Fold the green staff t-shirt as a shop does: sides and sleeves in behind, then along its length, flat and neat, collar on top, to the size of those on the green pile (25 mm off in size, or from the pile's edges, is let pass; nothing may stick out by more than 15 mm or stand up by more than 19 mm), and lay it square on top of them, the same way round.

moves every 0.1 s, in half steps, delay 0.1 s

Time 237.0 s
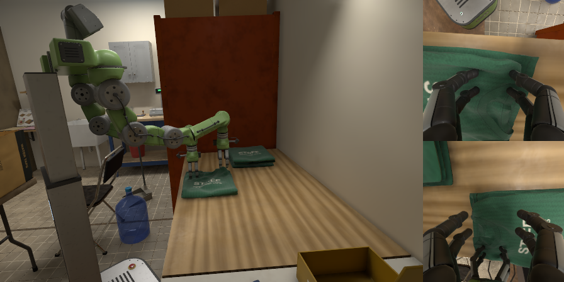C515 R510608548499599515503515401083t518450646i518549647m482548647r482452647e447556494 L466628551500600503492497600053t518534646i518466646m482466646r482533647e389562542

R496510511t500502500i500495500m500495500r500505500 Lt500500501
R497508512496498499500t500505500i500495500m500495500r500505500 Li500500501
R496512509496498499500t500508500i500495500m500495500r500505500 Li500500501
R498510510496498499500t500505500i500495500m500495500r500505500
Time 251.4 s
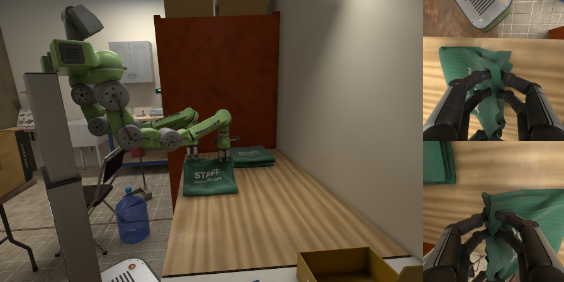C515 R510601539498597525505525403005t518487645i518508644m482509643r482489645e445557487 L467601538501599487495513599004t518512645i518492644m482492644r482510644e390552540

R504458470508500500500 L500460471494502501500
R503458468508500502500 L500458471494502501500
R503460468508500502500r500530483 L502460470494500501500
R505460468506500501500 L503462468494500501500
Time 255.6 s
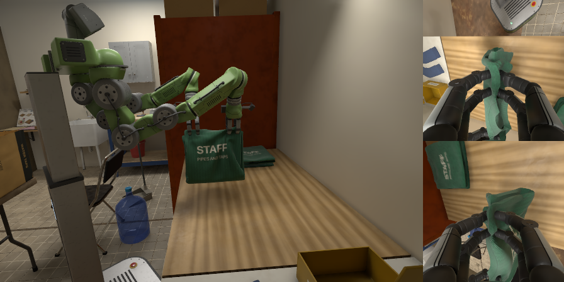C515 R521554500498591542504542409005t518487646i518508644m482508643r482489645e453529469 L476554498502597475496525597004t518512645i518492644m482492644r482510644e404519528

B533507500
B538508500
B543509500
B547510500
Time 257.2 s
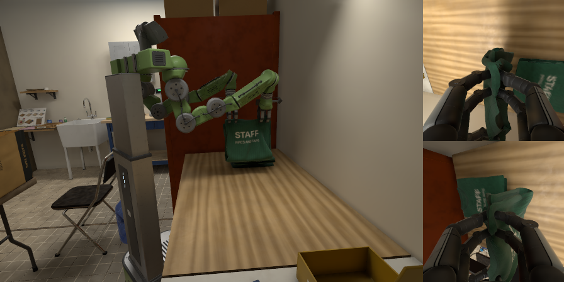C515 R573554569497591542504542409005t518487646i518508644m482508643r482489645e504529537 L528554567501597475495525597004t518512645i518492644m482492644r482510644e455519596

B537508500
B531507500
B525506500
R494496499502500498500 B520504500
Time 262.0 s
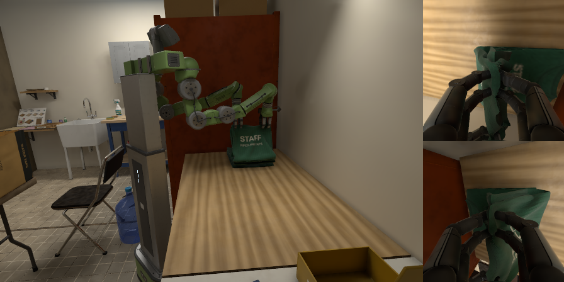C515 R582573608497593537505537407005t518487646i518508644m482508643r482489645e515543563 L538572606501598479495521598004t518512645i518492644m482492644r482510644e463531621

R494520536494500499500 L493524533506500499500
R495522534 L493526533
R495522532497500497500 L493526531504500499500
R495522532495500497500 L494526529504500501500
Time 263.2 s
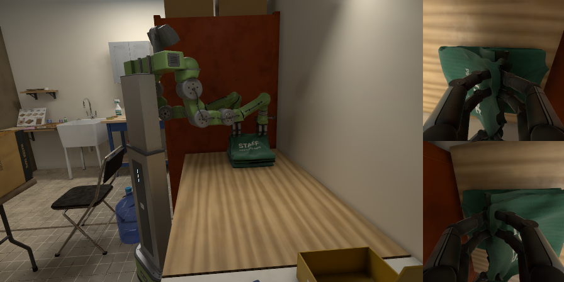C515 R581591626498597524505525403005t518487645i518508644m482508643r482489645e516548575 L537590625500600490495510599004t518512645i518492644m482492644r482510644e461543626

R496524520494500499500 L496526518504500499500
R496522518 L495524515504500499500
R495520513497500497500 L495520513504502499500
R496516509e501500506 L496516511e502518502
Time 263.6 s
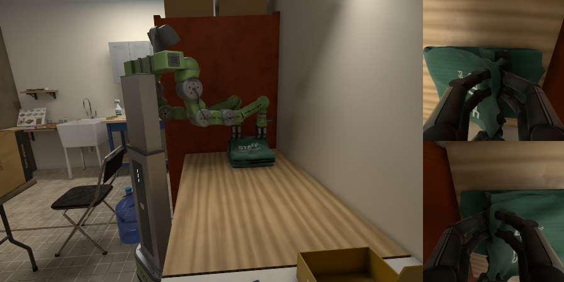C515 R581596630499598521505521402005t518487645i518508644m482508643r482489645e516549578 L537596628500600493496507600004t518512645i518492644m482492644r482510644e461546627

R496510507498500500500 L496512509504500501500
R496508507498500500500 L496510507
R497504505 L497506503
R497504503 L495504503
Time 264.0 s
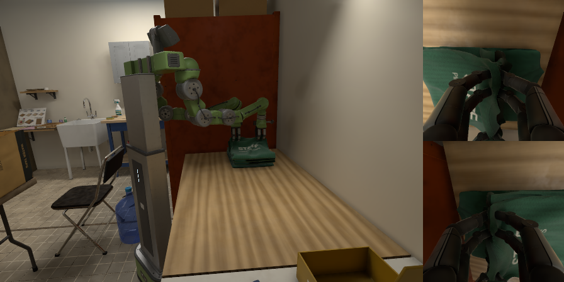C515 R581599632499598520505520402005t518487645i518508644m482508644r482489645e516549579 L537599630500600495496505600004t518512645i518492644m482492644r482510644e461549627

hold
Re507504506
R496498499
hold
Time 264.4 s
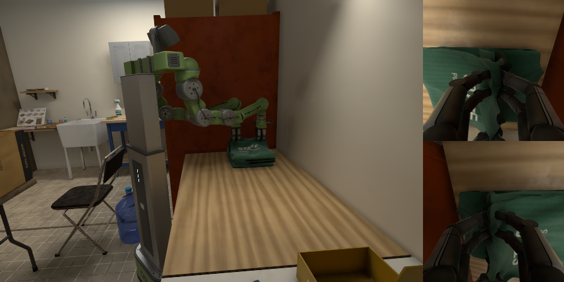C515 R581599632499598520505520402005t518487645i518508644m482508644r482489645e516550579 L537599630500600495495505600004t518512645i518492644m482492644r482510644e461549627

hold
hold
R498494498 L496494499
R499490496 L497490497502500498500
R499486494502500500500 L499486494
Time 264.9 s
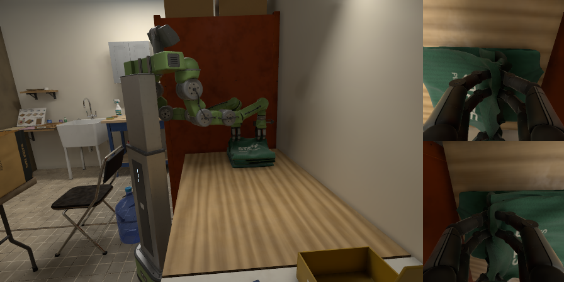C515 R581598631499598520505520402005t518487645i518508644m482508644r482489645e516549579 L537598630500600495495505600004t518512645i518492644m482492644r482510644e461549627

R498482491504500501500 L498482489504500501500
R499480487504500501500 L499480485506500501500
R499478485504500499500 L499480484506500499500
R499482484506500499500 L499482485506500499500
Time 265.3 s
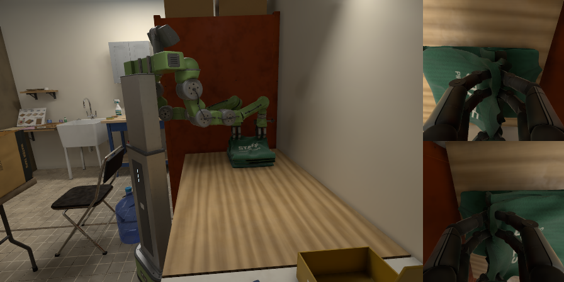C515 R581595629499597523505523403005t518487645i518508644m482508644r482489645e516549577 L538594627500600499495501600004t518512645i518492644m482492644r482510644e461547625

R499486484506500499500 L497486485506500499500
R500488482506500501500 L498490481506500501500
R500490482506500501500 L498492481506500501500
R498492481508500502500 L498492481508500500500
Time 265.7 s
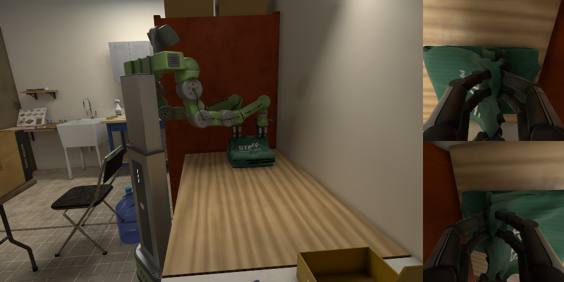C515 R581592625499596527505527404005t518487645i518508644m482508643r482489645e515550574 L538592624500600503495497600004t518512645i518492644m482492644r482510644e462545622

R498494481506500499500 L496494481508500500500
R499496485504500499500 L497496485
R498496491 L496498491502500500500
R497498497502500500500
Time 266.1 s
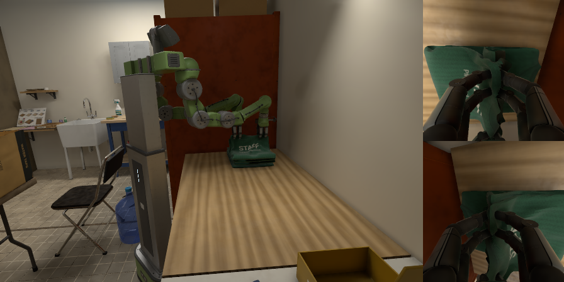C515 R582592623499595531505531405005t518487645i518508644m482508643r482489645e514551571 L538592621500600507495493600004t518512645i518492644m482492644r482510644e462545620

hold
hold
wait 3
R498498500
hold
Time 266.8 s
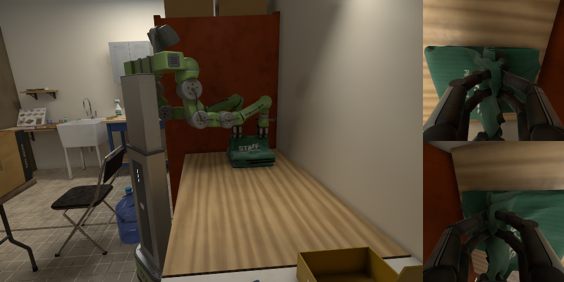C515 R582592623498595531505531405005t518487645i518508644m482508643r482489645e514551571 L538592621500600507495493600004t518512645i518492644m482492644r482510644e462545620

L496496501
hold
L496498499
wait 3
R498498502 L495498503
R497498505 L494498507
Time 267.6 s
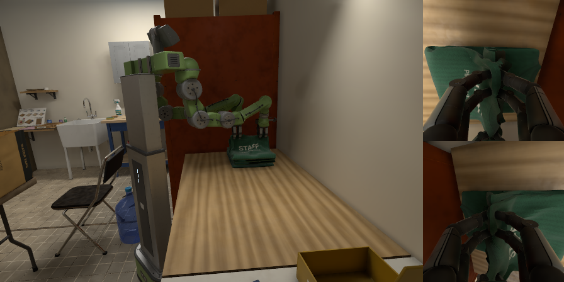C515 R582592623498595531505531405005t518487645i518508644m482508643r482489645e515551571 L538592621500600507495493600004t518512645i518492644m482492644r482510644e462545620

R495498513 L496498511
R496496518 L497498516
R495496522 L496498520
R495496522 L495498522
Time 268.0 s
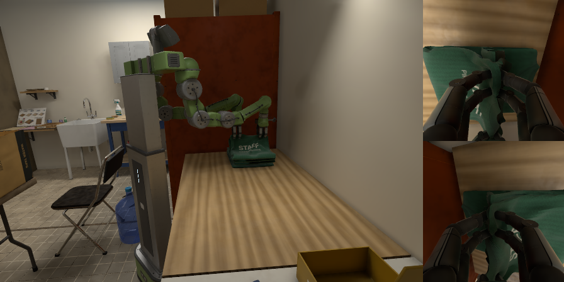C515 R582592625498595531505531405005t518487645i518508644m482508643r482489645e515551573 L538592623500600507495493600004t518512645i518492644m482492644r482510644e462545621

R495498522 L493498521
R496498520 L494498519
R496502518 L496502518
R497508516 L496506518
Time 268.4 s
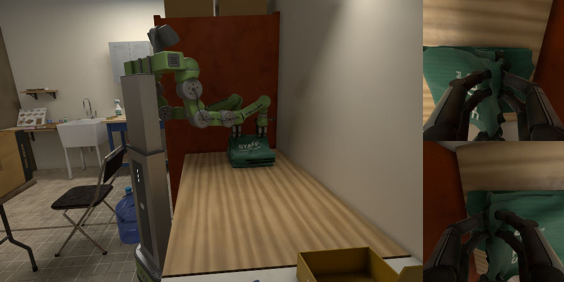C515 R581592630498595531505531405005t518487645i518508644m482508643r482489645e516550575 L537592628500600507495493600004t518512645i518492644m482492644r482510644e462545623

R497514512 L495510513
R497516505 L494516509
R497518497 L496518501
R498516489 L497518493
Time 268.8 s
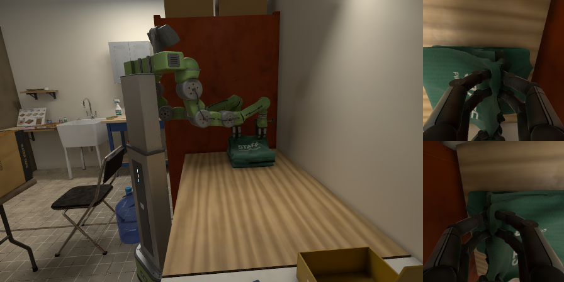C515 R581595632498595531505531405005t518487645i518508644m482508643r482489645e515552575 L537595630500600507495493600004t518512645i518492644m482492644r482510644e461547624

R499516485 L499516487
R498516483 L497516485
R498516483498500500500 L498514483
R499514485 L497514485
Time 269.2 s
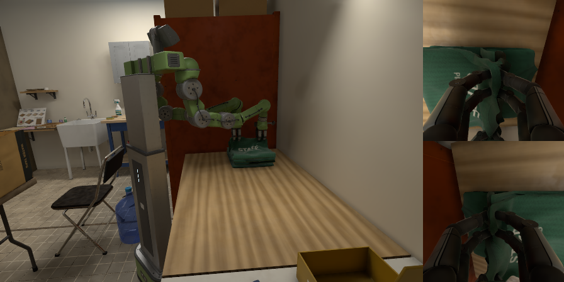C515 R581599629498595531505531405005t518487645i518508644m482508643r482489645e515554573 L538599628500600507495493600004t518512645i518492644m482492644r482510644e461549623

R499514487496500499500 L497514485
R497514487 L497514485498500500500
R496514489496500499500 L497514487
R498512491 L498514489
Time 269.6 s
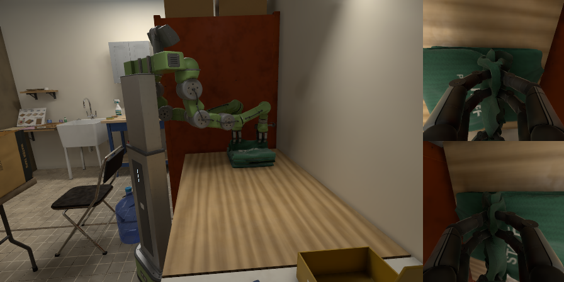C515 R581603626499596529505529404005t518487645i518508644m482508643r482489645e514555573 L538602624500600507495493600004t518512645i518492644m482492644r482510644e461550621

R499512496496500499500 L497516495498500500500
R498512498496500501500 L496516499
R498512502496500501500 L496514499496500499500
R498510502496500499500 L496512499
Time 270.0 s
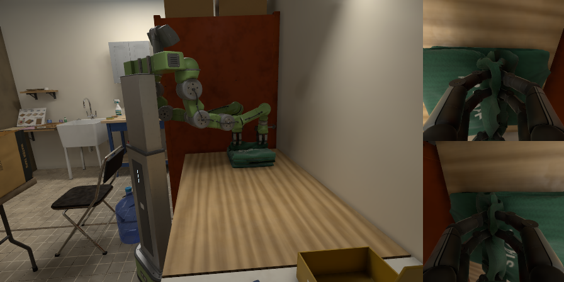C515 R581605625498596527505527404005t518487645i518508644m482508643r482489645e514555573 L538605623500600506495494600004t518512645i518492644m482492644r482510644e461551622

R498508500 L496510501
R496504499498500500500 L496506501
R496502499498500500500
hold
